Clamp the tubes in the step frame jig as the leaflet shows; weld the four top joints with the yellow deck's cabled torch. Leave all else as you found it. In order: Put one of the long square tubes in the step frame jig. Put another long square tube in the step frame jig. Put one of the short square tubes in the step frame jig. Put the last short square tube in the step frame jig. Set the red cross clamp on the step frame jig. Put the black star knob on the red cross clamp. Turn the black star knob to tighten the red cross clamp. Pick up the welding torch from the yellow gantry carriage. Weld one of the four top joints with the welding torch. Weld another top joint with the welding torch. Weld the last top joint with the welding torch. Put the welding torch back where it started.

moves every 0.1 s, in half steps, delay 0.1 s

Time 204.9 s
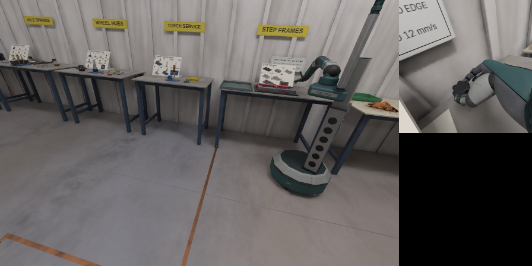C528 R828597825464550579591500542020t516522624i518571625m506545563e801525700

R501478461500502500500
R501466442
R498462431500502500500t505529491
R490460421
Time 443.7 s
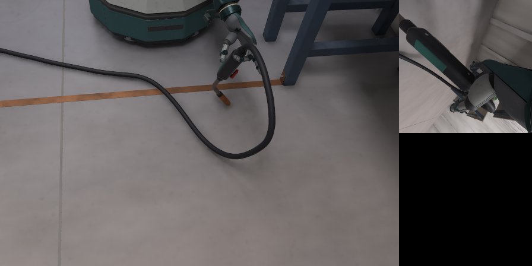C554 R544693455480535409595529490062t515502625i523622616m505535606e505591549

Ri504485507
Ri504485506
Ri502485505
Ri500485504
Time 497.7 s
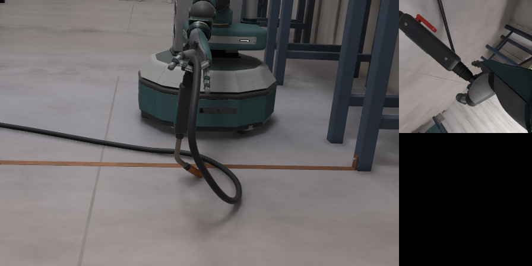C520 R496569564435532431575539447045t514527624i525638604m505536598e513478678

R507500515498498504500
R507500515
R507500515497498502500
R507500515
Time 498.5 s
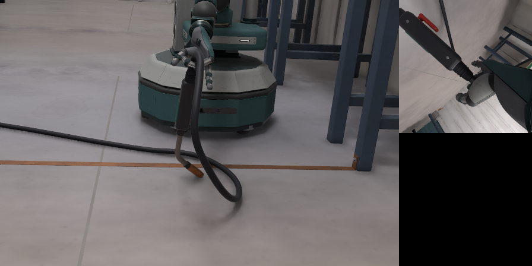C520 R497567568436527428575539447045t514527624i525638604m505536598e514475681

R507502515498498501500
R507504515498498501500
R508504517498498501500
R506504518498498501500
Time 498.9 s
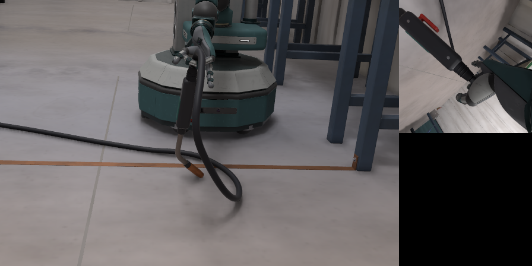C520 R498566571436525427575539447045t514527624i525638604m505536598e514474682

R505504516500498503500
R505504516500498503500
R508506517498498501500
R508506517498498501500
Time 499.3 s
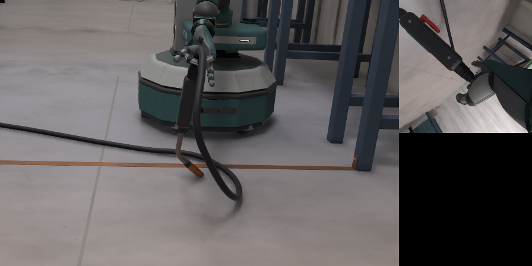C520 R499566573436523427575538447045t514527624i525638604m505535598e515472683

R506506518
R506506518500498503500
R505506516
R505506516498498501500
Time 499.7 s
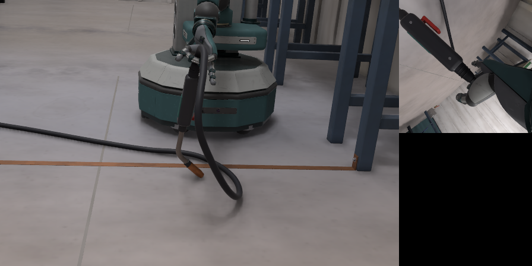C520 R499566575437522426575539447045t514527624i525638604m505535597e515471684

R506506518498498501500
R508506517498498501500
R506506518
R505506516500498503500
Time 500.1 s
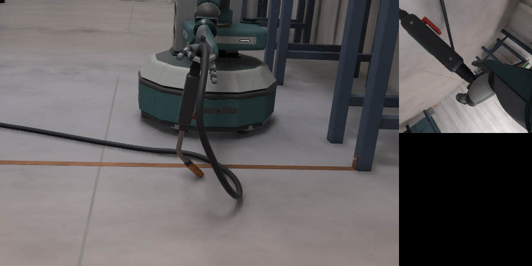C520 R500565578437521425575538447045t514527624i525638604m505535597e515470685

R505508516500498503500
R508508517
R506506518498498501500
R505506516
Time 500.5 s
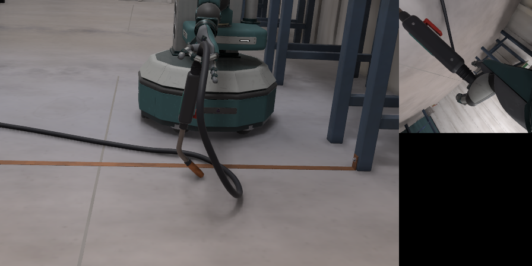C520 R501565581437519424575538447045t514527624i525638604m505535597e515470686

R505508516
R507508515
R506508518500498503500
R506508518
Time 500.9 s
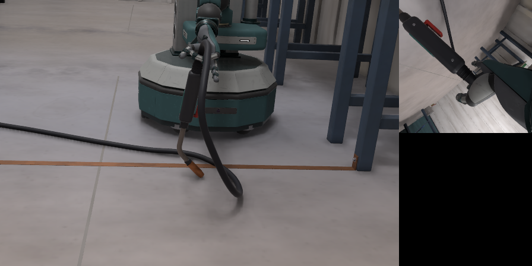C520 R501565583438518424576538447045t514527624i525638604m505535597e516469687

R505508516
R505506516498498501500
R505506516
R505508516m501498497
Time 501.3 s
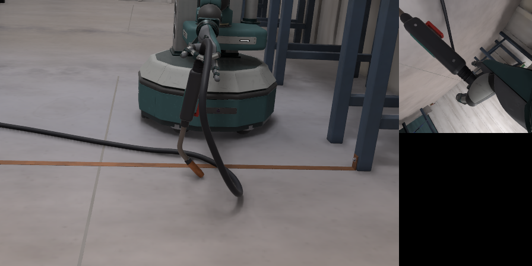C520 R502565585438517423576538447045t514527624i525638604m505535597e516468688

R505508516m501498496
R505508516m501498495
hold
Rm500499499
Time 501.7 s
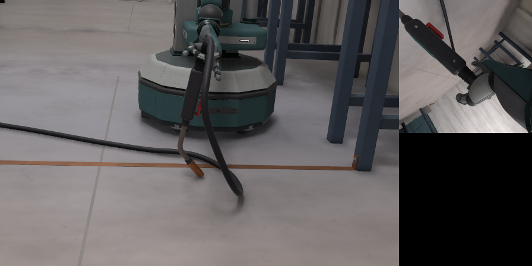C520 R503565587438517423576538447044t514527624i525638604m506534593e516468689

Rm499500502
Rm499501503
Rm499501504
Rm499501503
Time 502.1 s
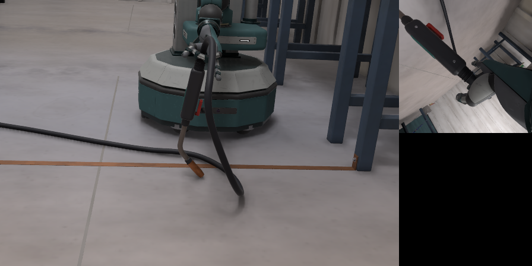C520 R503565587438517423576538447045t514527624i525638604m505535597e516468689

Rm500501501
Rm501500497
R502508506m501499496
Rm501497495
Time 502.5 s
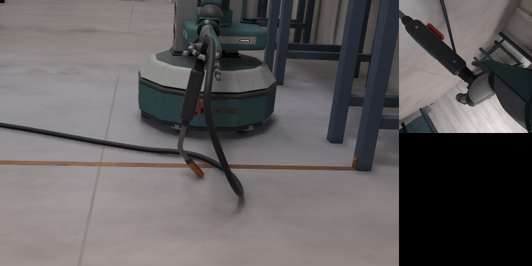C520 R503565587438516423576538447045t514527624i525638604m506536597e516468689

Rm501496494
Rm501496495
Rm500497497
Rm499499501
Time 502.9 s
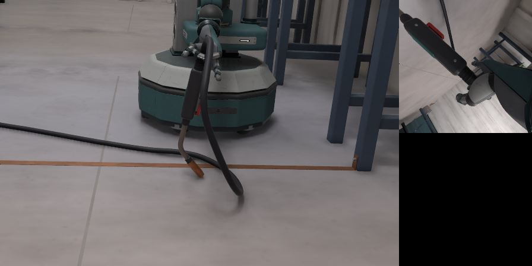C520 R503565587438517423576538447043t514527624i525638604m506532593e516468689

Rm499502504
Rm499504506
Rm499504505
Rm499503502
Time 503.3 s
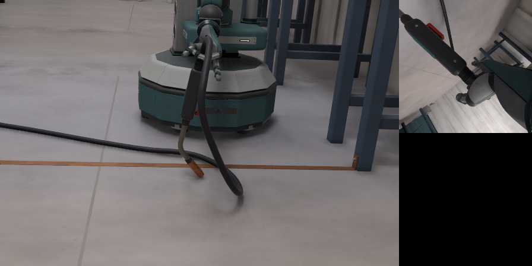C520 R503565587438516423576538447046t514527624i525638604m505536599e516468689

Rm500501498
Rm501498496
Rm501496494
Rm501496494
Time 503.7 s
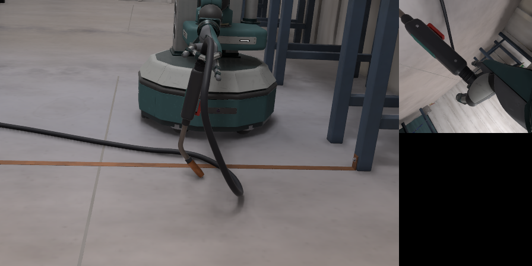C520 R503565587438516423576538447046t514527624i525638604m505536597e516468689

Rm501496495
Rm501496497
R501506504m500497499
Rm499498501
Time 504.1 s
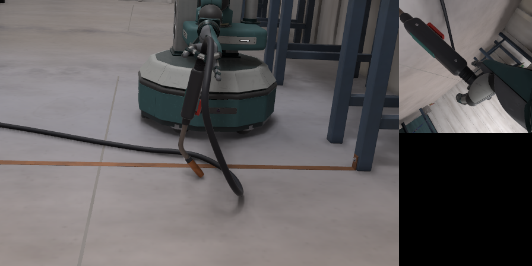C520 R503566587438516423576538447044t514527624i525638604m506532594e516468689

Rm499501503
Rm499503504
Rm499504503
Rm500503500
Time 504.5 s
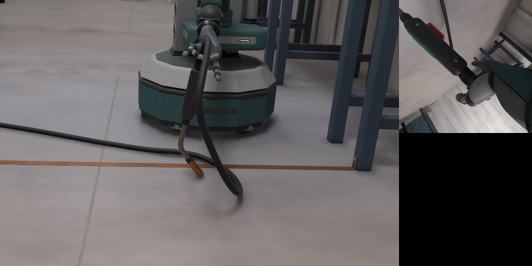C520 R503565587438516423576538447045t514527624i525638604m505536599e516468689

hold
Rm501498496
Rm501496494
Rm501496495
